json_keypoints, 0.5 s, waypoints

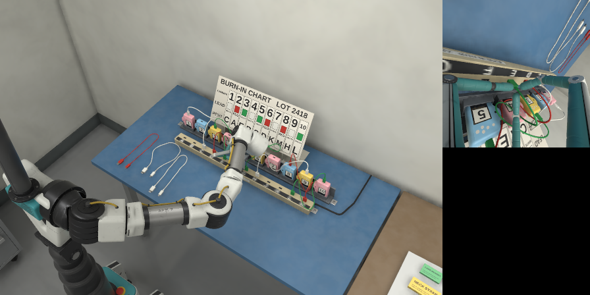R 712 -200 824, 11 64 -76, 9 76 65, 15, tips 0 -13 166, 13 8 167, -13 7 167. Base. Camera -272 -955 2300, 52 40 -75, 57 -82 -4
{"arm": {"points": [699.0, -277.3, 914.8, 710.0, -213.7, 812.0, 713.3, -187.0, 835.0], "thumb": [0.0, -13.0, 166.3], "index": [12.9, 7.6, 167.4], "middle": [-12.5, 7.0, 167.5]}, "base": [0.0, 0.0, 0.000]}

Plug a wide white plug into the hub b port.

{"arm": {"points": [682.7, -301.7, 957.7, 692.2, -242.2, 852.3, 697.8, -214.2, 874.9], "thumb": [0.0, -15.1, 167.5], "index": [12.6, 6.9, 167.2], "middle": [-12.8, 7.1, 167.4]}, "base": [0.1, 0.0, 0.000]}
